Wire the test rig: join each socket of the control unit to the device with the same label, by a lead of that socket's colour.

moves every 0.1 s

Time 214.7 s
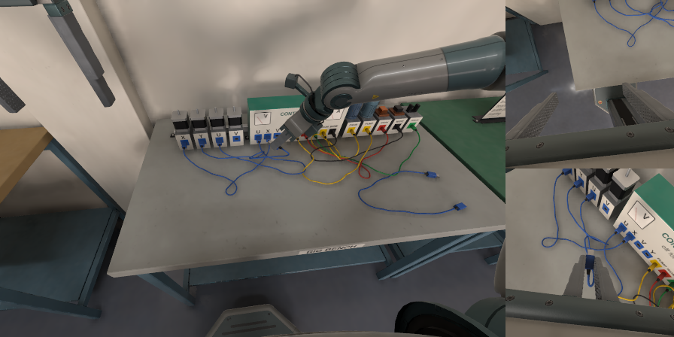C549 R518609370465587535570500571017e621528324 L423545323500600500599500511128e358494270

R537524543501549500500e487516514
R536530548501543500500e482521517
R532536551500535500500e482522517
R528539552500525500500e483526516
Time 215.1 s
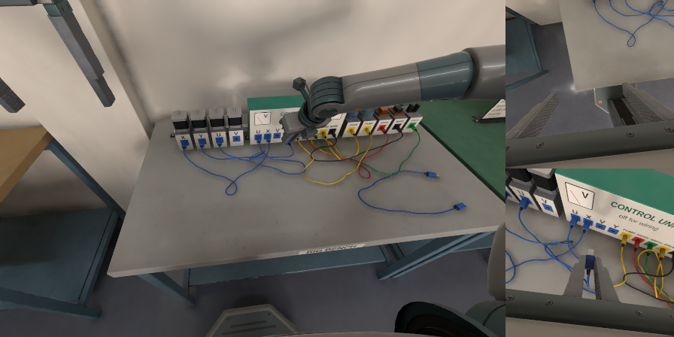C549 R530619386486587548596500527017e617535328 L423545323500600500599500511128e358494270

R522539549501517500500e482525515
R515537542501510500500
R508532534501506500500
R503527526
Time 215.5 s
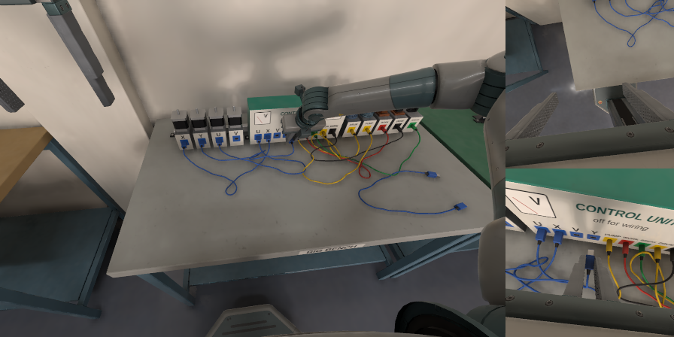C549 R536631401494587550599500511017e611542332 L423545323500600500599500511128e358494270

R500520519
hold
hold
R500500500
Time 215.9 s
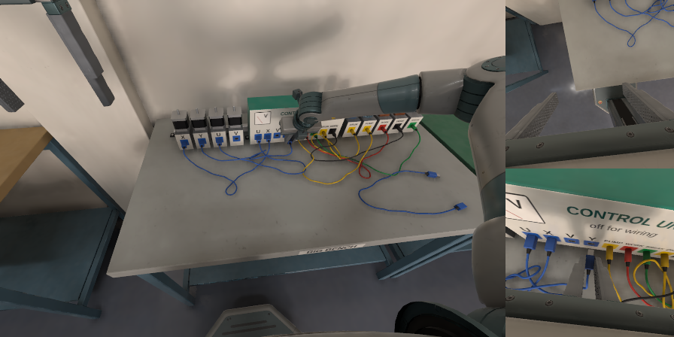C549 R536637406495586550599500510017e609546334 L423545323500600500599500511128e358494270

hold
hold
R499500501
R498500502501500500500
R498500505
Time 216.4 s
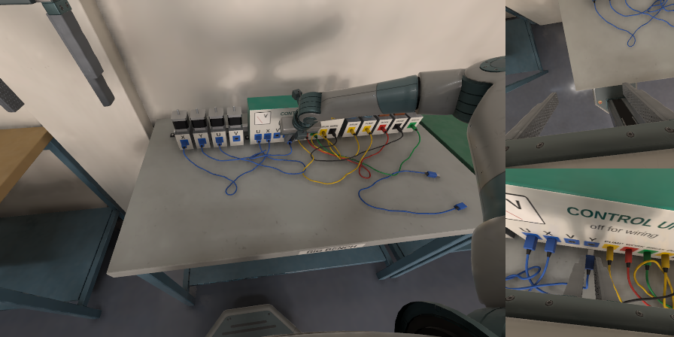C549 R536637407495586550599500510017e608546335 L423545323500600500599500511128e358494270

R499499507
R499499508
R499499508
R499499511
